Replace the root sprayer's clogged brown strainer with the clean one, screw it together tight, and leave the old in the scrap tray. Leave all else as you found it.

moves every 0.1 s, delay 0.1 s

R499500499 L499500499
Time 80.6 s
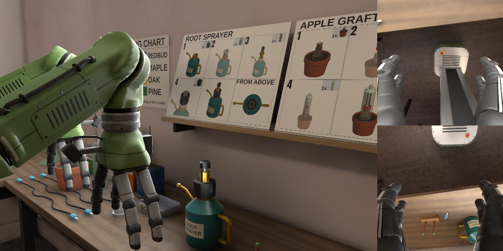C509 R472562379500600500440500580126t518426647i518574647m482574647r482426647e423527326 L427562438500600500560500420126t518574647i518426647m482426647r482574647e363527405

B504504502
B512512508
R500500502 L500500502 B523524516
B532533523
B537539526
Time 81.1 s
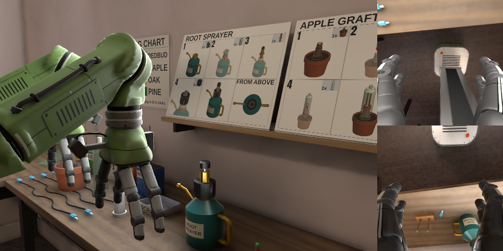C509 R472562389500600501437499578126t518426647i518574647m482574647r482426647e425527334 L425561447500600501563501422126t518574647i518426647m482426647r482574647e363527411

B537538525
B532533522
B522522515
B510510507
hold
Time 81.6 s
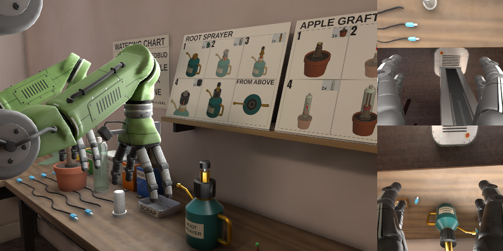C509 R472562424500600499432501573126t518426647i518574647m482574647r482426647e429527362 L420563478500600499568499427126t518574647i518426647m482426647r482574647e361527434

hold
hold
hold
hold
hold
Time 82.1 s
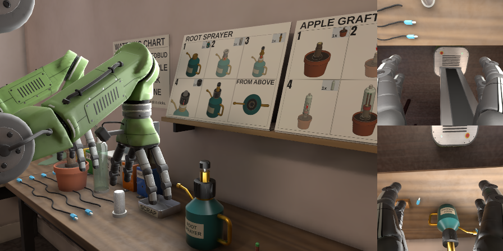C509 R472562420500600500432500573126t518426647i518574647m482574647r482426647e429527363 L420562474500600500568500427126t518574647i518426647m482426647r482574647e361527435

hold
hold
hold
R504500502500505500500t500505500i500495500m500495500r500505500 L501502499504498500500t500495500i500505500m500505500r500495500
R509501510500511500500t500510500i500490500m500490500r500510500 L504507503509496500500t500489500i500511500m500511500r500489500
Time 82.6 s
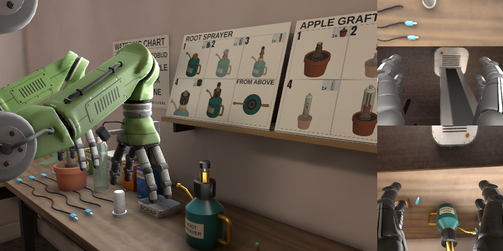C509 R472562421500600500432500573126t518426647i518574647m482574647r482426647e429527363 L420562475500600500569500427126t518574647i518426647m482426647r482574647e361527435

R516501519500520500500t500512500i500489500m500489500r500511500e506501508 L507513507518493499500t500488500i500512500m500512500r500488500e494525498
R522499526500529500500t500510500i500489500m500489500r500511500e507497509 L510518509525489497500t500490500i500511500m500511500r500489500e490532497
R526495530500537500500t500507500i500489500m500489500r500511500e525498532 L513521510532486494500t500493500i500511500m500511500r500489500e493519498
R528489532500542500500t500505500i500489500m500489500r500511500 L514523511535484490500t500495500i500511500m500511500r500489500
R527486531501544500500t500505500i500489500m500489500r500511500 L514526511536485486500t500495500i500511500m500511500r500489500
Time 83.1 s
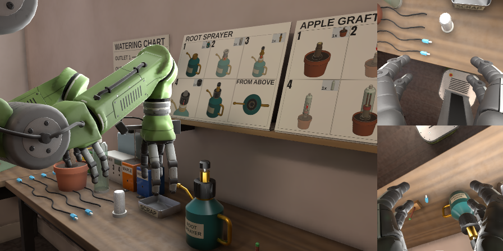C509 R482562433500600499475501597099t518441647i518557647m482557647r482443647e437526374 L425571480500591541581524447099t518558647i518443647m482443647r482557647e357538434

R524483528501544499500t500506500i500489500m500489500r500511500 L514526512536486484500t500494500i500511500m500511500r500489500
R521482527501544499500t500507500i500489500m500489500r500511500 L514531512535488482500t500493500i500511500m500511500r500489500
R520481526501544499500t500508500i500496500m500496500r500504500 L514536512534490480500t500492500i500511500m500511500r500489500
R519483524501545499500t500509500i500496500m500496500r500504500 L513542513532493479500t500491500i500505500m500505500r500495500
R519486524501545499500t500509500 L512547514530496480500t500491500i500505500m500505500r500495500
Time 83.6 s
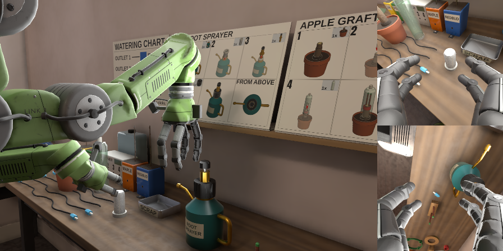C509 R495553448500600499553501585076t518451647i518544647m482544647r482456647e450519390 L434586489506547588597518484073t518548647i518459647m482459647r482541647e352551436

R519490524501545500500t500504500i500487499m500487499r500513499 L509546513525499484500t500491500
R519494524501544500500t500498500i500498500m500498500r500502500 L507541511518501488500t500500499i500506499m500506499r500494499
R518500523501542499500t500501500e516495520 L504528507511502493500t500489498i500522496m500522496r500478496e514504499
R516504521501537499500i500505500m500505500r500495500 L501515504505501497500t500497500i500501500m500501500r500499500
R512506516501529499500 L499506501t500488499i500510498m500510498r500490498
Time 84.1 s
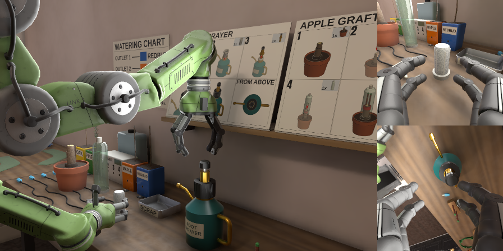C509 R505551461499600499598501522067t518456647i518539647m482539647r482461647e460513403 L439604495512512599599500488049t518537646i518472645m482472645r482528645e363559436

R509506511501520499500 Lt500502501i500489502m500489502r500511502
R504504505501510499500 Li500492501m500492501r500508501
R501501501501503499500
hold
R499499499501500499500
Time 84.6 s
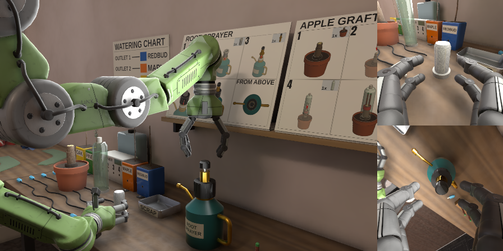C509 R508553466499600500600501497067t518458647i518541647m482541647r482459647e464516408 L438605495512512599599500488057t518537647i518464647m482464647r482536647e364559436

hold
hold
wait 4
R498499499
hold
R499499499
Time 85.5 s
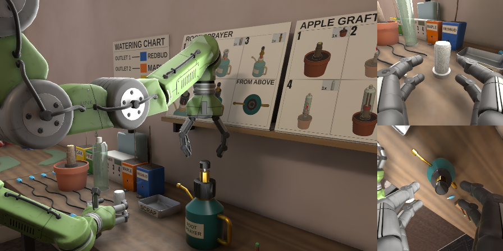C509 R508553466500600500600500497067t518458647i518541647m482541647r482459647e464516408 L438605495512512599599500488058t518537647i518463647m482463647r482537647e364559436

hold
L500500501
L501501503
L503502508
L504503516
L504504521
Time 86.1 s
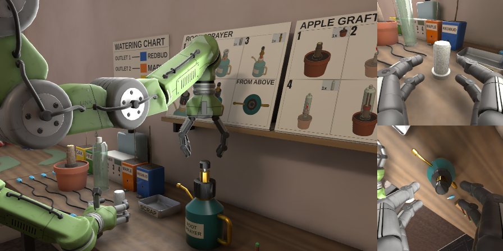C509 R508553466500600500600500497067t518458647i518541647m482541647r482459647e464516408 L439606497512512599599500488058t518537647i518463647m482463647r482537647e366559436

L503503522
L502502517
L501500510
L499500503t500494500i500506500m500506500r500494500
Lt500489500i500511500m500511500r500489500
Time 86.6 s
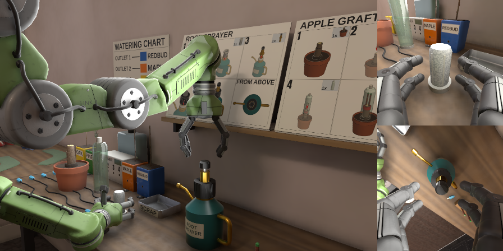C509 R508553466500600500600500497067t518458647i518541647m482541647r482459647e464516408 L441608507512512599599500488058t518537647i518463647m482463647r482537647e369559437

Lt500488500i500512500m500512500r500488500
L500499500t500487500i500512500m500512500r500488500
Lt500494500i500506500m500506500r500494500
Lt500491497i500513496m500513496r500487496
Lt500479491i500530487m500530487r500471487
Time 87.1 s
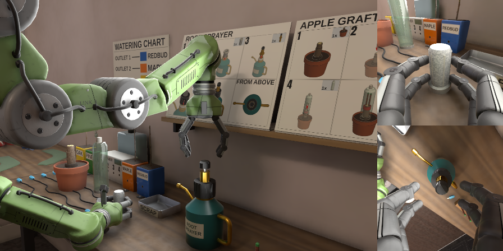C509 R508553466500600500600500497067t518458647i518541647m482541647r482459647e464516408 L441608507512512599599500488032t518523647i518475647m482475647r482524647e369559437

Lt500468483i500544474m500544474r500457475
L499497499t500468483i500545474m500544474r500457474
L499492499i500544474r500457475
L498486498501501503500
L498481497502503507500i500544475m500543475r500458476
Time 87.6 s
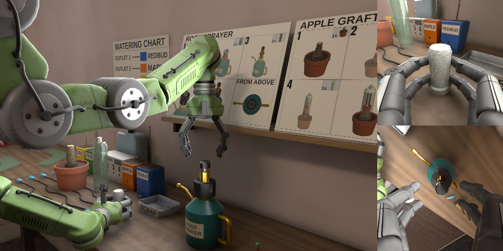C509 R508553466500600500600500497067t518458647i518541647m482541647r482459647e464516408 L441606507512512599599500488028t518521646i518477646m482478645r482522645e368559437

L494482494505506516500
L491486490509509527500
L488490486513511538500
L487492482516513545500
L487493480518513548500
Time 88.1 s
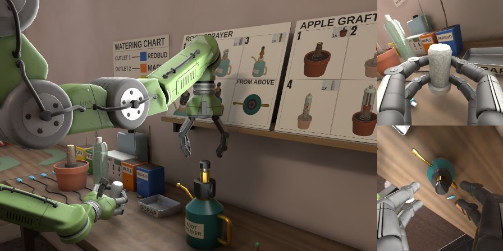C509 R508553466500600500600500497067t518458647i518541647m482541647r482459647e464516408 L438598503521507598589540478028t518521646i518477646m482478646r482521645e357558435

L488493479521513549500
L490493478523513548500
L491495478524512547500
L494496478526511546500
L496499478528510546500
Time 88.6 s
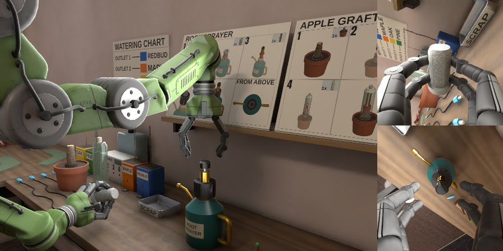C509 R508553466500600500600500497067t518458647i518541647m482541647r482459647e464516408 L433595492541499591519598492028t518521646i518477646m482478646r482521645e342554437

L497501479530508545500
L498503481532507544500
L499506483534506543500
L499509486535504542500
L499511490533501539500
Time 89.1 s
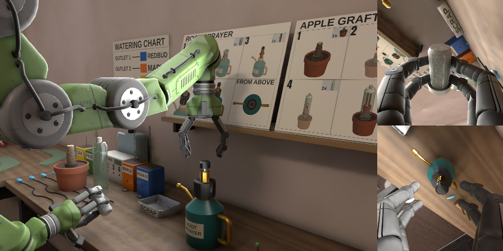C509 R508553466500600500600500497067t518458647i518541647m482541647r482459647e464516408 L432596481557493582445570545028t518521646i518477646m482478646r482521645e338551440

L499512494530498534500
L499514496524498526500
L499516498515498517500
L499516500508498510500
L499513500
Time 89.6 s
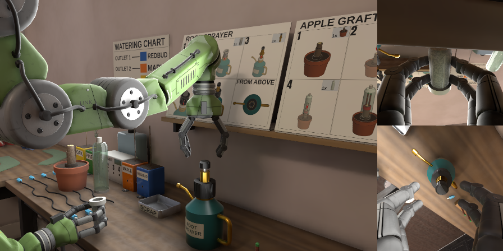C509 R508553466500600500600500497067t518458647i518541647m482541647r482459647e464516408 L432603478562488578422505563028t518521646i518477646m482478646r482521645e343554440

L500509499
L500504499
L499502499
hold
hold
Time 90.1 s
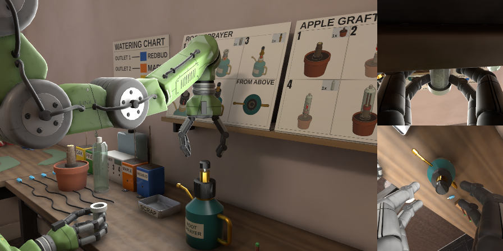C509 R508553465500600500600500497067t518458647i518541647m482541647r482459647e464516408 L432607478561488578421500562028t518521646i518478646m482478646r482521646e346555439

L499502500500500500500t500476489i500535483m500534484r500467484
Lt500491497i500513496m500513496r500488496
Lt500501500i500500501m500500501r500501500
Lt500501500i500499500m500499500r500501500
Lt500501500i500499500m500499500r500501500
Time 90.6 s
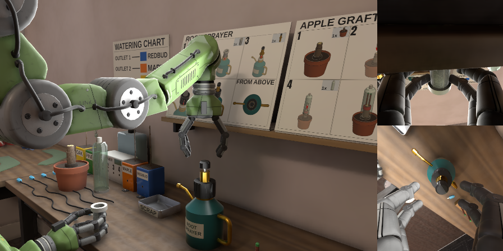C509 R508553465500600500600500497067t518458647i518541647m482541647r482459647e464516408 L432607478562488578422499562031t518523646i518476646m482476646r482523646e346555439

Lt500502500i500498499m500498499r500501500
Lt500506500i500495500m500495500r500505500
Lt500512500i500488500m500488500r500513500
Li500490500m500490500r500511500
Li500493500m500493500
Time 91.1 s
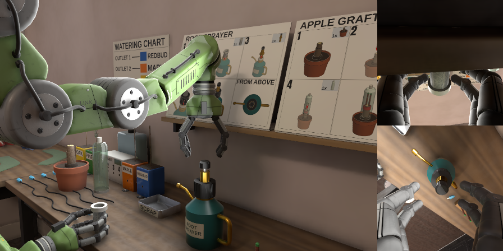C509 R508553466500600500600500497067t518458647i518541647m482541647r482459647e464516408 L432608478561488578421500562048t518532646i518468646m482469646r482531646e346555439

hold
hold
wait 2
L499499498
L495499494
L491498488499500499500
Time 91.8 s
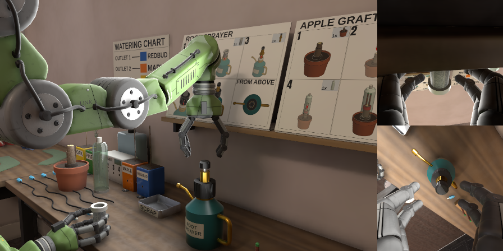C509 R508553466500600500600500497067t518458647i518541647m482541647r482459647e464516408 L432608478561488578421500562056t518536646i518464646m482464646r482536646e346555439

L486495480496502496500
L485492475492504491500
L489489476485507483500
L497486479476510476500
L503484481468512471500
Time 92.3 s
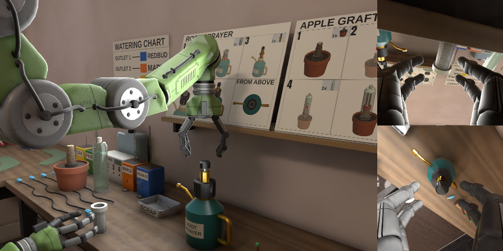C509 R508553466500600500600500497067t518458647i518541647m482541647r482459647e464516408 L426604467565490575429525566056t518536646i518464646m482464646r482536646e344553448

L508483482463513469500
L512484483461512469500
L516486484459512470500
L520488485458511472500
L524490487457510473500
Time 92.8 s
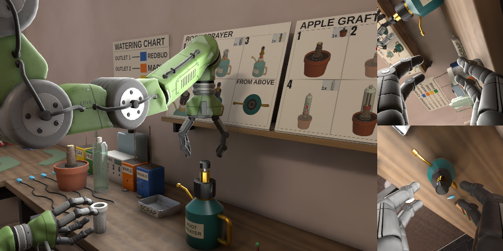C509 R508553466500600500600500497067t518458647i518541647m482541647r482459647e464516408 L433596458578499563475591533056t518536646i518464646m482464646r482536646e338549456

L528493489456509474500
L532496491456508475500t500503500i500497500m500497500r500503500
L536499493456507476500t500509500i500491500m500491500r500509500
L541501495455506478500t500514500i500486500m500486500r500514500
L545505498454506479500t500517500i500482500m500482500r500518500
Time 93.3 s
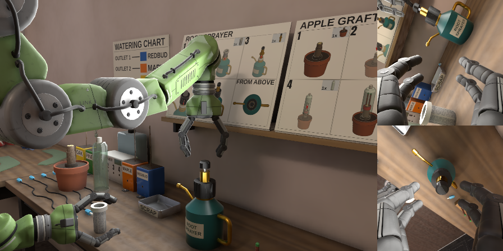C509 R508553466500600500600500497067t518458647i518541647m482541647r482459647e464516408 L450594453587505550520587456066t518541646i518460646m482460646r482540646e334551449

L549508501453506480500t500518500i500481500m500481500r500519500
L552511504455505482500t500517500i500481500m500481500r500519500
L552512505458504485500t500518500i500481500m500481500r500519500
L544512506466502489500t500514500i500486500m500486500r500514500
L533510505475501494500t500507500
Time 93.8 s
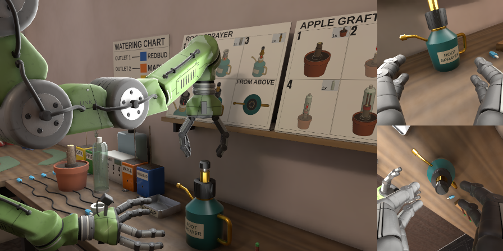C509 R508553466500600500600500497067t518458647i518541647m482541647r482459647e464516408 L477599455593508536534519408123t518569647i518431647m482431647r482569647e348558437

L518506503486501497500t500502500
L507503501494501499500
L501501500498500500500
hold
L499500500
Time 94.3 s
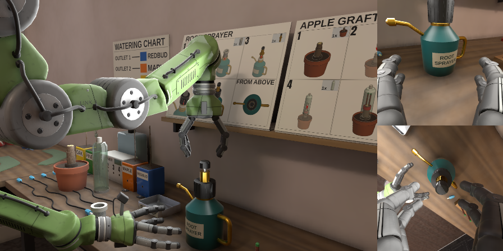C509 R508553466500600500600500497067t518458647i518541647m482541647r482459647e464516408 L484601456594510534534500406126t518574646i518426647m482426647r482574646e357560436

hold
hold
R500500499 L502499499500499500500
R501503498 L506499499500497500500
R501510497 L516499502500495500500
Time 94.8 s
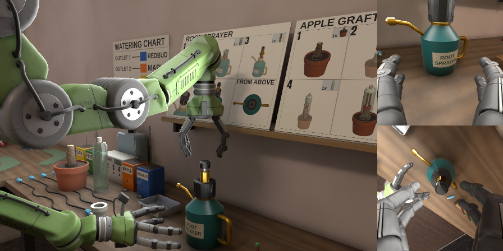C509 R508553465500600500600500497067t518458647i518541647m482541647r482459647e464516408 L485602456593511535535500406126t518574646i518426647m482426647r482574646e357559436

R502519497 L526501506500495500500
R501528498499501501500 L534502510500496500500
R501533499499503500500 L535504513
R500535499500505500500 L534503515
R499533499501506500500 L530503514500500501500t501497500i500503500m500503500r500497500
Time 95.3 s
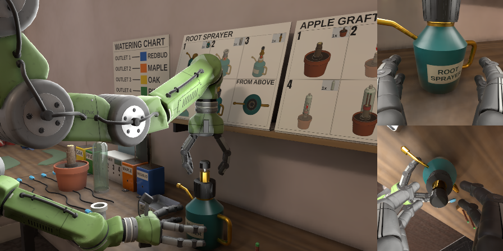C509 R510567465500600499600500494067t518458647i518541647m482541647r482459647e464524407 L500603461591510541541500409126t518574646i518426647m482426647r482574647e374559436

R498526499501506500500 L521502509t501491500i500509500m500509500r500491500
R498519499500505499500 L512501505t500488500i500512500m500512500r500488500
R498511499500503499500 Lt500489500i500511500m500511500r500489500
R498504499 Lt500492500i500511500m500511500r500489500
Lt500494500i500511500m500511500r500489500
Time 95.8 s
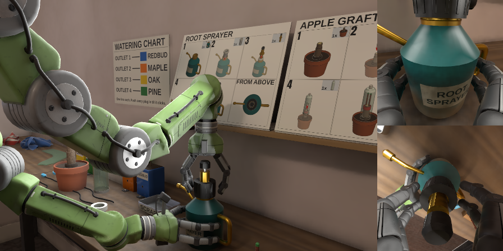C509 R510578465500600500599500486067t518458647i518541647m482541647r482459647e464539407 L509604465591511541541500409106t518561647i518439647m482439647r482561647e385558437

Lt500496500i500511500m500511500r500489500
Lt500495500i500498500m500498500r500501500
Rt500503500i500497500m500497500r500503500 L500499499t500499501i500509501m500509501r500489501
Rt500508500i500492500m500492500r500508500 Lt500484502i500531499m500531499r500467499
Rt500512500i500488500m500488500r500512500 Lt500470499i500553491m500553491r500448491
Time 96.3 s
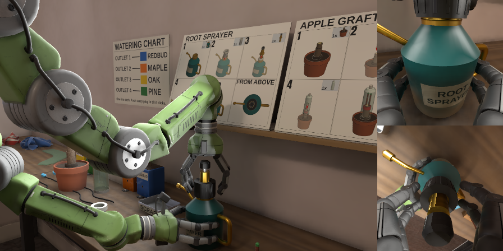C509 R509578465500600500599500486064t518460647i518540647m482540647r482460647e464539407 L508604465591511541541500409098t519557647i518443647m482443647r482556647e385558437

Rt500512500i500488500m500488500r500512500 Lt500466497i500557488m500556488r500444488
Rt500513500i500488500m500488500r500512500 Lt500466497i500555488
R499499499500501500500t500504499i500496499m500496499r500504499
Rt500516494i500479493m500480493r500521493
Rt500528488i500462483m500463483r500537483
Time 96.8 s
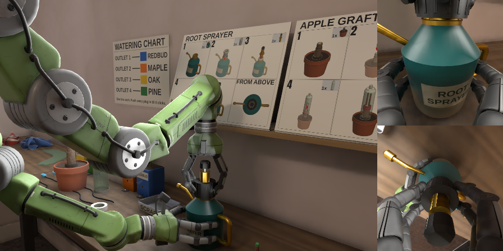C509 R509578465500600500599500485043t518470648i518529647m482529647r482471647e464540407 L508604465591511541541500409094t519555647i518445647m482445647r482555647e385557437

R499499499500500500500t500533485i500455477m500456477r500543477
Ri500457478r500542479
R499498499i500457478m500458478
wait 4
R499497499 L498499500
hold
hold
R499497499500488500500
R499497499500474500500
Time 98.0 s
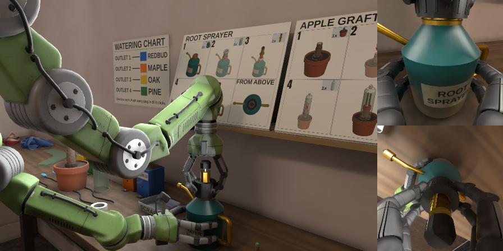C509 R509578465500600500599500486039t519473646i518528646m482527646r482474645e464540407 L509604465591511540541500409094t519555647i518445647m482445647r482555647e385558437

R499497499500458500500 L498499499
R500496499500446500500
R500496499501440500500
R500497500501439500500
R499497500500439500500
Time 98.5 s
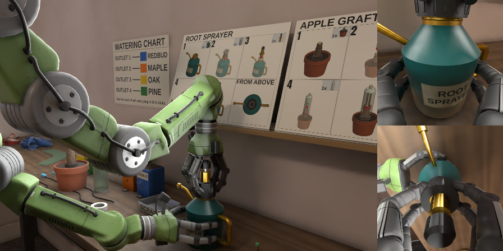C509 R510578465499600500580500559039t520473646i518528646m482526645r482474645e464539407 L508604465591511541541500409094t519555647i518445647m482445647r482555647e385558437

R499497499500439500500
R499497500500439500500
R499496500500440500500
R499496499500440500500
R499497499501440500500i501456478m501458479r501540480
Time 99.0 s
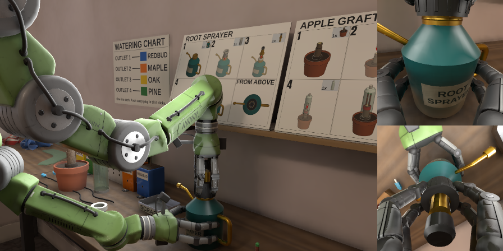C509 R510578465499600500482500598039t520473646i518528646m482527645r482474645e464536407 L508604465591511541541500409094t519555647i518445647m482445647r482555647e385558437

R499497499500440500500
R499497499500440499500i501456478m501458479r501540480
R499497500500440499500i501456477m501458479r501540480
R499497499500439500500
R499497499500439500500i501456477m501458479r501540480
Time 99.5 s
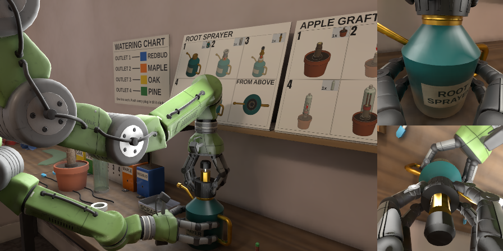C509 R509577465500600500404500528039t520473646i518528646m482527645r482474645e463533406 L508604465591511541541501409094t518555647i518445647m482445647r482555647e385558437

R499497499500440500500i501456477m501458479r501540480
R499497499500440499500i501456477m501458479r501540480
R499497499501440499500i501456477m501458479r501540480
R499497499500439500500i501456477m501458479r501540480
R499497499500439500500i501456477m502458479r502540480
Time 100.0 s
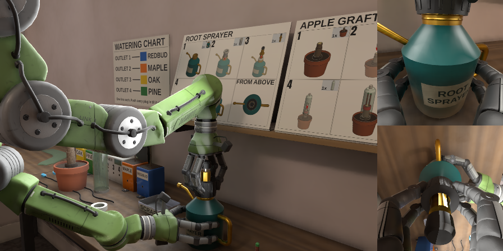C509 R509577465500600500432500427039t520473646i518528646m482527645r482474645e462529405 L508604465591511541541500409094t519555647i518445647m482445647r482555647e385558437

R499497499501440499500t498530487i502456477m502458479r502540480
R499497498501440500500i502456477m502458479r502540480
R499497498500440500500i502456477m502458479r502540480
R500496499500440499500i502457477m502458479r502541480
R499496499500439499500i502457477m502459479r502541480
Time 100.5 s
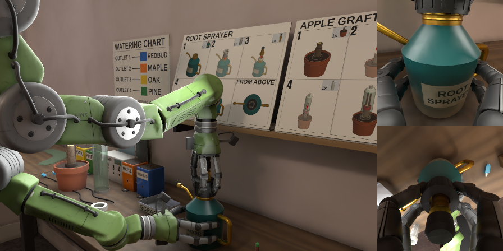C509 R509577465499600500535500406039t519473646i518528646m482527645r482474645e462524405 L508604465591511541541500409094t519555647i518445647m482445647r482555647e385558437

R499496499500440500500i502457477m502458479r502540480
R500496499500441500500i502457477m502458479r502540480
R500496499501446500500t499524491i502465485m502467486r502532487
R499496499500461500500t500508498i501487497m501488497r501512497e501487500
R499497499500478500500t500499500i500500501m500501500r500500501e501478501 Le500501500
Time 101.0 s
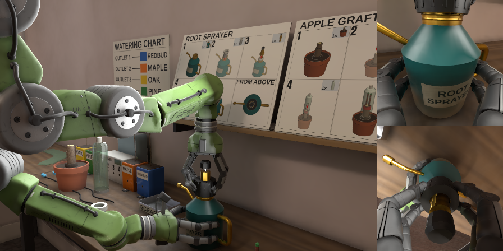C509 R509577465499600500599501486039t519472646i518528646m482527646r482474645e461519404 L508604465591511541541500409094t519555647i518445647m482445647r482555647e385558437

Rt500499500i500501500m500501500r500499500
R499497499500502500500t500499500i500502500m500502500r500499500
R499498499500514500500t500499500i500502499m500502500r500499499
R499499499500526500500t499496500i500505500m500506500r500495500
R499500499499541500500t499493500i500508500m500508501r500492500
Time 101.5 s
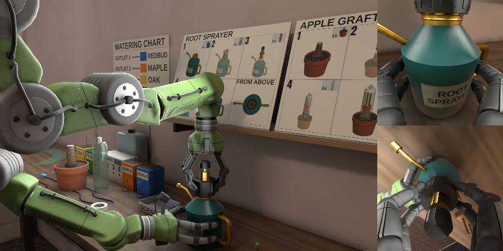C509 R509576465499600500600501497046t520468646i518530646m482529646r482470646e461514404 L508604465591511541541500409094t519555647i518445647m482445647r482555647e385558437

R499500500499554500500t499493500r500491500
R498500500500559499500t499496500i500504500
R498500500500560499500t499500500m500502500r500498500
R498499500500560500500t500501500r500501500
R499499500500560500500
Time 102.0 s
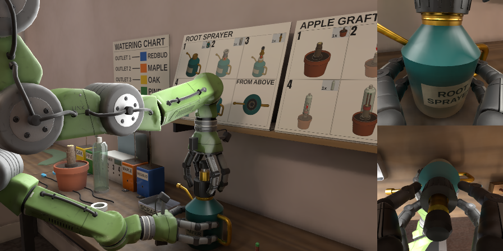C509 R509576465500600500557500418061t518461646i518538646m482537647r482461646e461519404 L508604465591511541541500409094t519555647i518445647m482445647r482555647e385558437

R499499500499560500500
R499499500499561500500t500501500
R499499500500561500500
R499499499500560499500
R499499499500560500500
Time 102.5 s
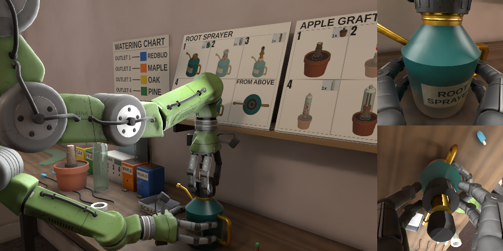C509 R509576465499600500451500413059t518462647i518538646m482537647r482462646e462524405 L508604465591511541541500409094t519555647i518445647m482445647r482555647e385558437

R499499499500560500500
R499500499499560500500
R499499500499560500500
R499499500500560500500
R499499499500560500500
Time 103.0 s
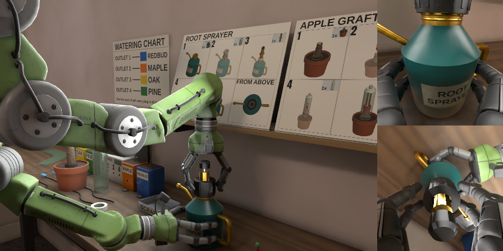C509 R510576465500600500400500504059t518463647i518538646m482537647r482462646e463529406 L508604465591511541541500409094t519555647i518445647m482445647r482555647e385558437

R499499499500560500500
R499499499500560500500
R499499499499560500500
R499499499499560500500
R498499499500560500500
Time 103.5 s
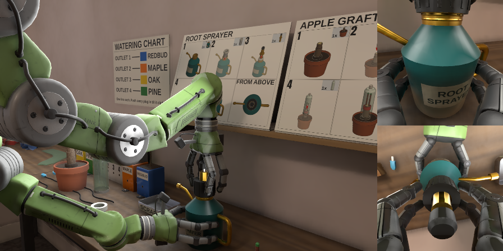C509 R510576465500600500459500591059t518463647i518538646m482537647r482462646e463533406 L508604465591511541541500409094t519555647i518445647m482445647r482555647e385558437

R498499499500560500500
R499499500500560500500
R499499500500560500500
R499499499500560500500
R499499499499560500500
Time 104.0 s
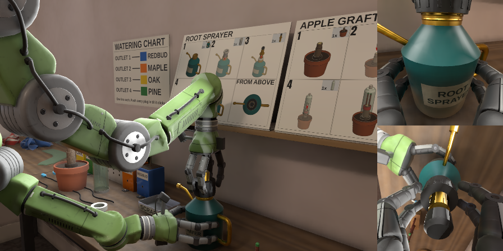C509 R510576465499600500563500577059t518463647i518538646m482537647r482462646e464537407 L508604465591511541541500409094t519555647i518445647m482445647r482555647e385558437

R499499500499559500500 Lt500468497i500556488m500555488r500444488
R498499499500554499500
R498499499500537499500
R499499499500520500500t500503500i500497500m500497500r500503500
R499498500500508500500t500508500i500492500m500491500r500508500
